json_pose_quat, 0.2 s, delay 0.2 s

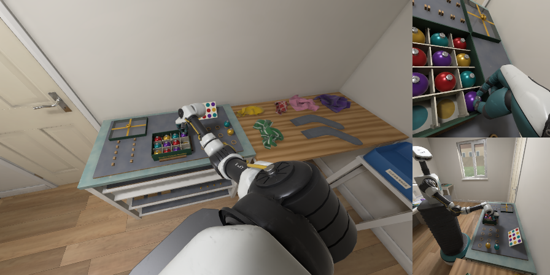R 597 -353 75, 0 0 -100, 94 34 0, 1, tips 15 35 124, 16 57 126, 7 45 63, -10 42 56, -22 42 51. Base. Head -42 49. Camera 51 -57 717, 49 -44 -75, -67 -74 0
{"arm": {"position": [0.597, -0.353, 0.075], "rotation": [0.000, 0.573, 0.819, -0.001], "gripper": 0.001, "thumb": [0.015, 0.035, 0.124], "index": [0.016, 0.057, 0.126], "middle": [0.007, 0.045, 0.063], "ring": [-0.010, 0.042, 0.056], "little": [-0.022, 0.042, 0.051]}, "base": [0.000, 0.000, 0.000], "head": [-0.732, 0.851]}

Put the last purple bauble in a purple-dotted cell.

{"arm": {"position": [0.598, -0.353, 0.074], "rotation": [0.001, 0.573, 0.819, -0.001], "gripper": 0.000, "thumb": [0.015, 0.036, 0.124], "index": [0.016, 0.056, 0.126], "little": [-0.021, 0.041, 0.051]}}
